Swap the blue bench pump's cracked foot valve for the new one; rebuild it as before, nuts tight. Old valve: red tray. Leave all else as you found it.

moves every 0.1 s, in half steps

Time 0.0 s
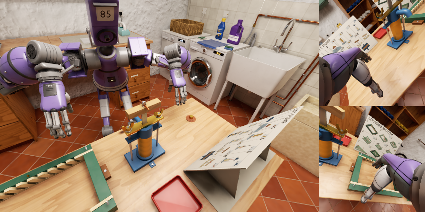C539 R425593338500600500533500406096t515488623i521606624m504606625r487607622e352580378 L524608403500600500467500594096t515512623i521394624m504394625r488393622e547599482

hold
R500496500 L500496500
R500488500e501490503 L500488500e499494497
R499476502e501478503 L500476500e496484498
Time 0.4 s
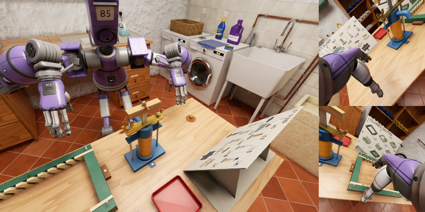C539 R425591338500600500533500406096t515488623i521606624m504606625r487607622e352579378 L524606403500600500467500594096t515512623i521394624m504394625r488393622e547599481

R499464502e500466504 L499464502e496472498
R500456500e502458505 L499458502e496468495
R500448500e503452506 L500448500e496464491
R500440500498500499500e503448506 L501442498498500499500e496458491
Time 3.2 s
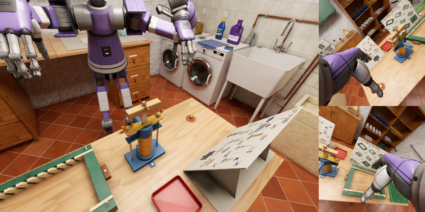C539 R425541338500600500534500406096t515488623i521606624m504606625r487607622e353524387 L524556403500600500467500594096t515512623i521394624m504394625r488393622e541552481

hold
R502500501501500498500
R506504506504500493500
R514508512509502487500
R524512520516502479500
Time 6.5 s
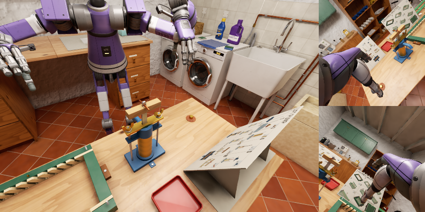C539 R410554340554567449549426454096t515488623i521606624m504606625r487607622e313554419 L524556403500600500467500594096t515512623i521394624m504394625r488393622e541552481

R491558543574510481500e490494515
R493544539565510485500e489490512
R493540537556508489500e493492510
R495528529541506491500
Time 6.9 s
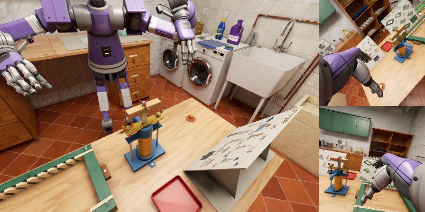C539 R409567350562577486535457417096t515488623i521606624m504606625r487607622e311553422 L524556403500600500467500594096t515512623i521394624m504394625r488393622e541552481

R497520523531506494500
R499514515520504497500
hold
hold
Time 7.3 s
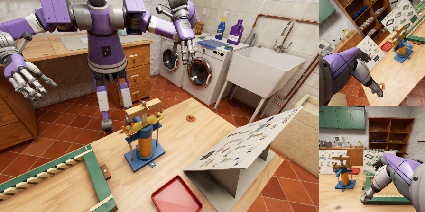C539 R408570354564577496532469410096t515488623i521606624m504606625r487607622e310552423 L524556403500600500467500594096t515512623i521394624m504394625r488393622e541552481

hold
hold
B503497504
B509491513
B517484525
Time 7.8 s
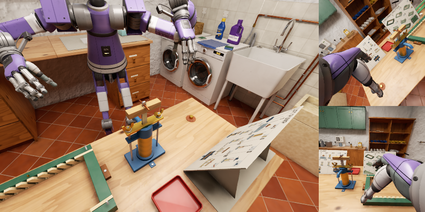C539 R409569353564577497533469411096t515488623i521606624m504606625r487607622e310552419 L525556403500600499465501594096t515512623i521394624m504394625r488393622e540552481

B525477536
B530472543
B534469548
B536468551
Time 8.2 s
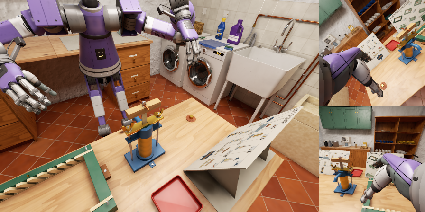C539 R419569338564577504543469415096t515488623i521606624m504606625r487607622e313552393 L528556401500600499455500589096t515512623i521394624m504394625r488393622e535552481

B534469549
B530472543
B524477535
B517484525
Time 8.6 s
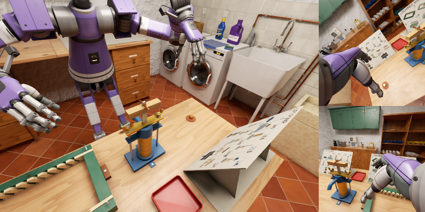C539 R432570323563577513554469421096t515488623i521606624m504606625r487607622e320552364 L531556399500600500444500583096t515512623i521394624m504394625r488393622e528552480

B508493512
hold
hold
hold
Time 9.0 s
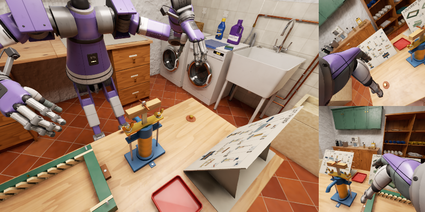C539 R435569321562577514555469423096t515488623i521606624m504606625r487607622e321552360 L533556400500600500442500581096t515512623i521394624m504394625r488393622e528552479

hold
hold
hold
hold
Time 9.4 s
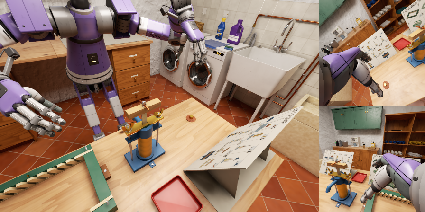C539 R435570321562577514555469423096t515488623i521606624m504606625r487607622e321552360 L532556399500600500442500581096t515512623i521394624m504394625r488393622e528552480

E497504
E484519
E469537
E461546
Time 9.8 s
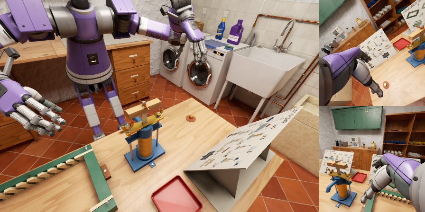C539 R434570321562577514555469423096t515488623i521606624m504606625r487607622e321552360 L532556400500600500442500581096t515512623i521394624m504394625r488393622e528552479

E469537
hold
hold
hold
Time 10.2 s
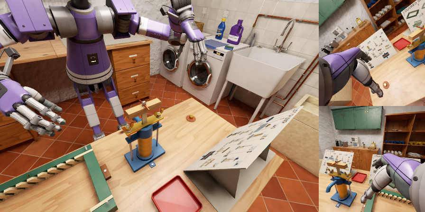C539 R434570321562577514555469423096t515488623i521606624m504606625r487607622e321552360 L532556400500600500442500581096t515512623i521394624m504394625r488393622e528552479

hold
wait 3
Li499500500m500507500r500502500
Li497500500m500533494r500520501
Li495500500m501555473r501551487
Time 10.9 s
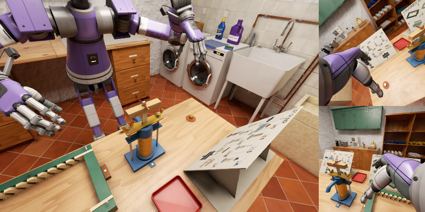C539 R435570321562577514555469423096t515488623i521606624m504606625r487607622e321552360 L532556400500600500442500581091t515512623i519394624m504418622r488408622e528552479

Lm502549457r502561457
Li497500500m502525462r502539448
Lm501507480r502513465
Lm500502493
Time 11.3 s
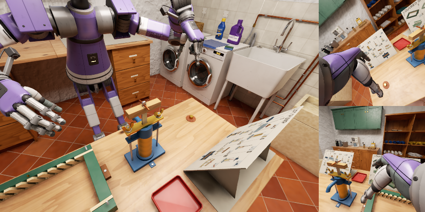C539 R435570321562577514555469423096t515488623i521606624m504606625r487607622e321552360 L532556400500600500442500581072t515512623i515395624m506456579r490460571e528552479

Lm500501495r500500494
Lm500500496
Ri499500500m500493500r500498500
Ri497500500m500467494r500480501
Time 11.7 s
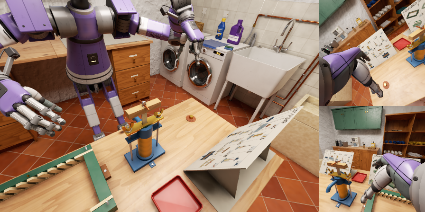C539 R435570321562577514555469423096t515488623i520606624m504601625r488605622e321552360 L532556400500600500442500581072t515512623i515395624m506456574r490460566e528552479

Ri495500500m501445473r501448487
Rm502451457r502439457
Ri497500500m502475462r502461448
Rm501493480r502488463
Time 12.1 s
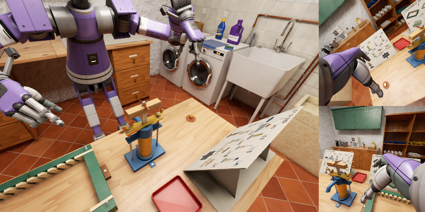C539 R435570321562577514555469423072t515488623i515605624m506545581r490540575e321552360 L532556400500600500442500581072t515512623i515395624m506456574r490460566e528552479

Rm500498493r501499488
Rm500499495r500500495
R504502501t500502501i500493502 L500502497499500502500t500497501i500507502
R528510505t500508501i500488501 L490512483491502506500t500492501i500513501
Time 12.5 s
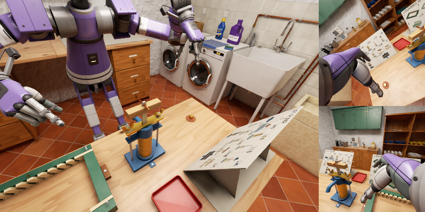C539 R435570321562577514555469423068t515489623i515601625m506543575r490540566e321552360 L532556399499600499442501581068t515511624i515399625m506456574r490460566e528552479

R556520508t500512501i500485501 L481524464480502511500t500489501i500515501
R582530512t500513501i500489500 L473536451474504513500t500488501i500511500
R597534515500498500500i500489500 L471540445470504515500t500488500i500511500
R587530515i500488500 L469542444468504517500t500489500i500512500
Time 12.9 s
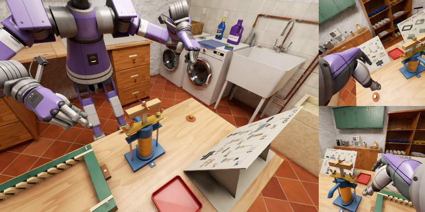C539 R452576324562577515556469423045t515504625i515584626m506543575r490540566e336567355 L526563388490598481444510582043t515495625i515417626m506456574r490460566e525559480

R565522512t500503498i500491500 L471540445468504517500t500490500i500505500
R537514507t500508499 L467544442467506518500t500490500i500505500
R513506502t500511500i500498500 L469542444468504517500t500491500i501510499m500500499
Rt500501500i500498500 L467544442468504517500t500501500i500502500m501500500
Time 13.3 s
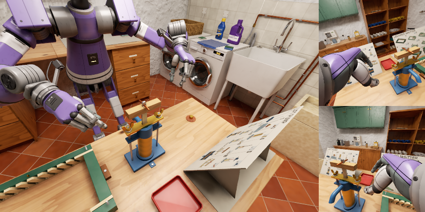C539 R459578325562577515556469423033t515512624i515577626m506543575r490540566e345573354 L520571376477589461444521580027t515483625i516427625m506456574r490460566e521570480

Rt500510500i501487498m500500498r500500499 L469542444468504517500t500499500m500500501
Rt500501500i499500500m500501500r501500500 L472538450471504516500m500500501
Rt500504500i500504500r501500500 L479530461477502511500i500499500
Rt500501500m500500501r500500501 L487518476487500505500
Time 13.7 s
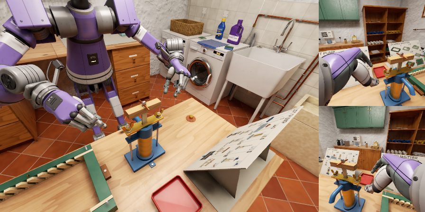C539 R459578325562577514556469423030t515515625i515576625m506544574r491540566e345573354 L514578366468578446444530577029t515484625i515424626m506456575r490460566e514581478

Ri500502500r499500500 L494508491
L500500500499500502500
hold
hold
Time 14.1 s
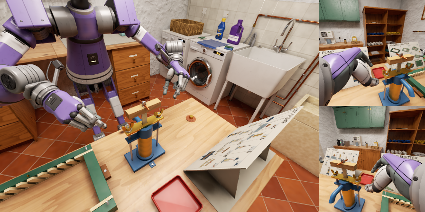C539 R459578325562577514556469423029t515517625i515576625m506543574r490540566e345573354 L514578365467577445444531577028t515483625i515424625m506456575r490460566e513582478

hold
R515510523 L483512478
R529522545 L467522457
R537528555 L461528448
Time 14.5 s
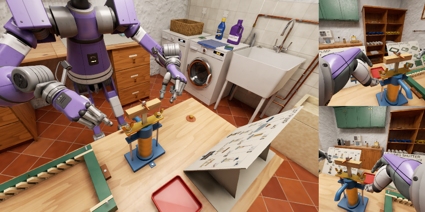C539 R462581331562577515556469423029t515517625i515576625m506543574r490540566e348576355 L509581360467577445444530577028t515483625i515424625m506456575r490460566e511585474

R536524550 L466524451
R524522532 L478522469
R511522515 L488520486
R504526505 L495526497
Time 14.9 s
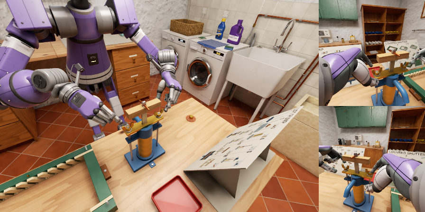C539 R467586337562577514556469423029t515517625i515576625m506543574r490540566e352582358 L505586354467577445444531577028t515483625i515424625m506456575r490460566e508589468

R503530500 L497530500
R507522490 L493522510
R514508483 L486508517
R516500482 L486500520
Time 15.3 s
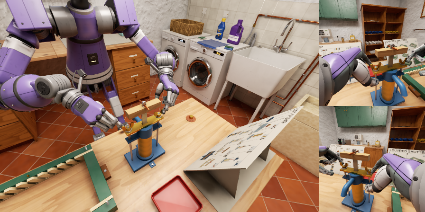C539 R468589335563577514556469423026t515517625i515572625m506543574r490540566e353584358 L503589356467577445444531577030t515483625i515421626m506456575r490460566e506591470

R513500485 L488500516
R513502485i500507501 L490500515i500505500
R512504486i499511501 L491500513i501509500
R510504490i498516502 Li501514500
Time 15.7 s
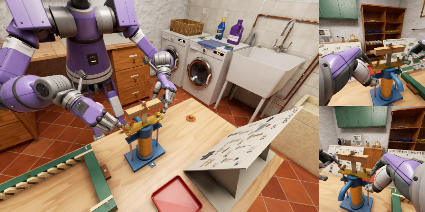C539 R470589333563576514556468423021t515517625i517562623m506543574r490540566e355583358 L502590359467577445444530577035t515483625i514410625m506456575r490460566e505591473

Ri498521502 L497498505i502519499
Ri497525502 Li502522499
Ri497528502 L497498505i503524498
Ri497531502 Li503526498
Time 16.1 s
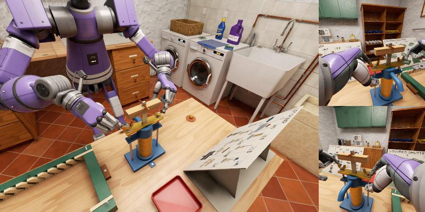C539 R470589333563576514556468423022t515517625i516564624m506543574r490540566e355583358 L502590358467577446443530577034t515483625i514412625m506456575r490460566e505591473

Ri497532501 Li503528497
Ri497531499 Li503530496
Ri498525498 Li503531495
Ri501496500 Li504531495
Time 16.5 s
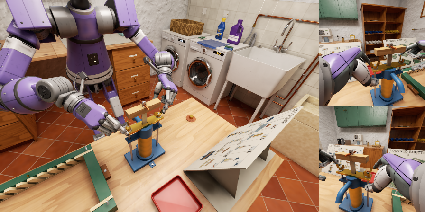C539 R471590331562577515556469423039t515517624i513597624m506543574r490540566e356583357 L503590358467577446443530577032t515483625i514416625m506456575r490460566e505591472

Ri502483502 Li504531494
R498498503i501482501 Li504533494
Ri501488500 Li503534493
Ri501492500 Li503535492
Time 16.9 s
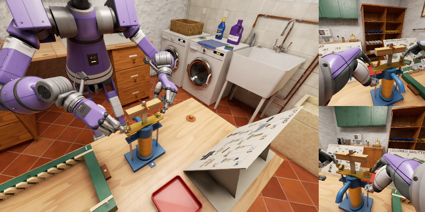C539 R471590331562577515556469423030t515517625i515579625m506543574r490540566e356583357 L503590358467577445443530577031t515483625i515417625m506456575r490460566e505591472

Ri501495500 Li503536492
Li504536491
Ri501495499
Ri501494499
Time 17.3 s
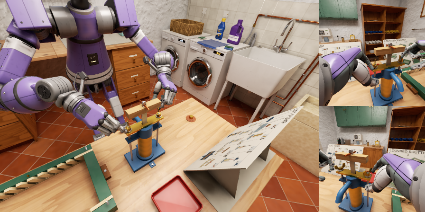C539 R471590331562577514556469423030t515517625i514580626m506543574r490540566e356583357 L502590359467577446444530577016t515483625i518448619m506457575r490460566e505591473

Ri501493499 Li501506498
Li498480507
Ri502490499 Li497475508
Ri502490499 Li498480505
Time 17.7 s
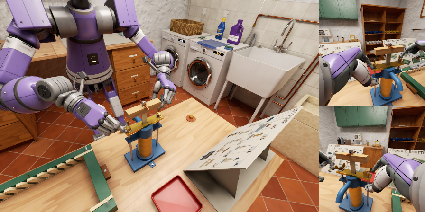C539 R471590331562577514556469423030t515517625i514580625m506543574r490540566e356583357 L502590359467577445444530577023t515483625i516434624m506456575r490460566e505591473

Ri502489499 Li499488502
Li499492501
Ri502488499 Li500498500
Ri502488499
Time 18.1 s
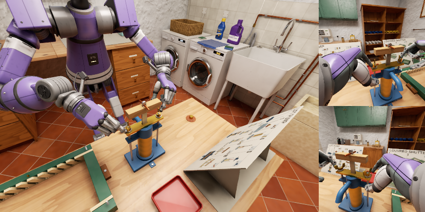C539 R471590331562577514556469423029t515517625i514579625m506543574r490540566e356583357 L501589359467577445444530577028t515483625i515423626m506456575r490460566e505591473

Ri502487499
R506496502 L491498506
R517494497 L478494514
R527494504i503488498 L467494508
R532494520e530504496 L464496489i500503500
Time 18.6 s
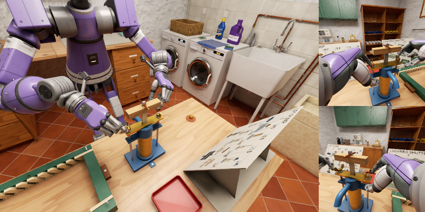C539 R473589330562577514556469423026t515517625i515573625m506543574r490540566e359584356 L498589361468577445443530577030t515483625i514420626m506456575r490460566e504592474

R520486524i502493499 L478488479
R489470512i501494499 L510472490i501504500
R468466514i501496499 L533468489i501502500
R464478533i500499500 L538482471i501500500
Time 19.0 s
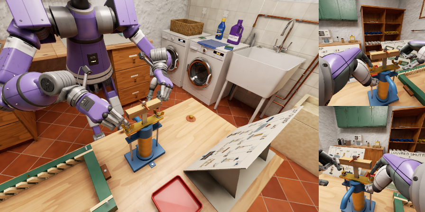C539 R473584334562577514556469423024t515517625i517567624m506543574r490540566e359582356 L499584358467577445444531577028t515483625i515425626m506457575r490460566e505591469

R477506543i499507501 L523506457i500499500
R495526535i498508501 L506526460
R499530512 L502530487
R489516485i499503500 L512516518
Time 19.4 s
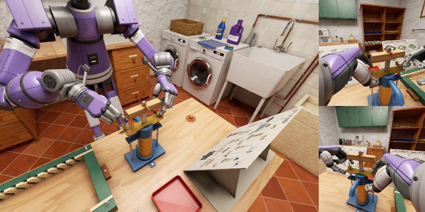C539 R470588340562577514556469423027t515517625i515575625m506543574r490540566e356585359 L501588351467577446444530577028t515483625i515424626m506457575r490460566e505591464

R484504464 L515502538498500499500
R496500458 L505502545
R515500459 L487500542
R532500469 L467500533
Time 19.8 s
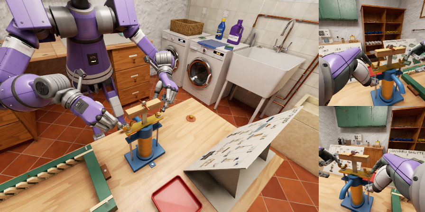C539 R470588333562577515556469423026t515517624i516572625m506543574r490540566e355583357 L502588359467577445444531577030t515483625i515419626m506457575r490460566e505591473

R540500489i499505501 L457500511i500506499
R539500511i499507501 L456502486i501507499
R522490521i500507501 L477492477
R490474510i500504500 L513474489i501505500
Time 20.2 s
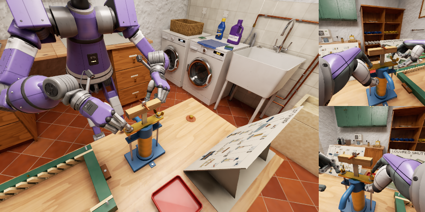C539 R476588333562577514556469423029t515517624i514578626m506543574r490540566e362584356 L495588358467577445444531577027t515483625i515427625m506457575r490460566e503594471

R471468514 L534468490i500501500
R467482533i501499500e464490502 L536482469i500498500
R477504543i501497500 L524506456i500497500
R494526535 L507524463
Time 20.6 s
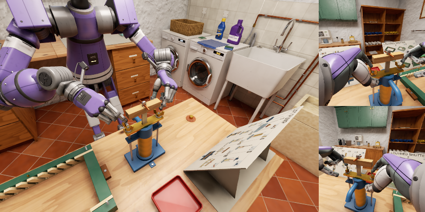C539 R470584338562577514556469423029t515517624i515578626m506543574r490540566e356583357 L502584353467577445444531577027t515483625i515426625m506457575r490460566e506590465

R499530512i500498500 L501530488
R489518485 L510516517
R484504464 L515504538
R494502454 L506500546
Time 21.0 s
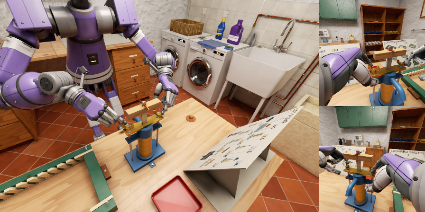C539 R469588337563577515556469423028t515517624i516575626m506543574r490540566e354583358 L503588355467577445444531577029t515483625i516422625m506457575r490460566e505591468

R513502458 L487502542i499502500
R530500468 L468500531
R541500487i498505500 L457500511i500506500e491510506
R542500510i498508501 L457500484i501507500
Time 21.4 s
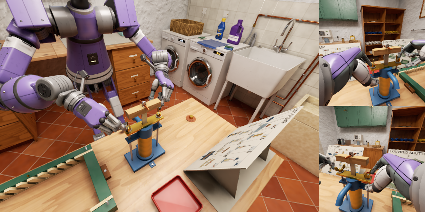C539 R473588331562577514556469423026t515517624i515571625m506543574r490540566e359582356 L498588361468577445444531577030t515483625i514420625m506457575r490460566e504592474

R531500522i499508501 L469500475
R516498516i500504500 L483500483i502505500
hold
Li500499500
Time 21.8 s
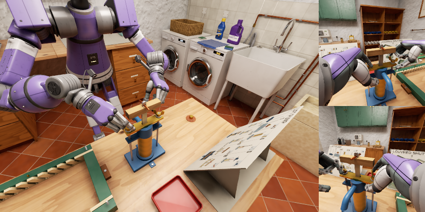C539 R477588333562577514556469423030t515517624i513580625m506543574r490540566e363584356 L494588357467577445444531577027t515483625i516427625m506457575r490460566e502594470

Ri502498500 Li500497500
Ri502497500
Ri502496500
Ri501496500 L502500501i499497500
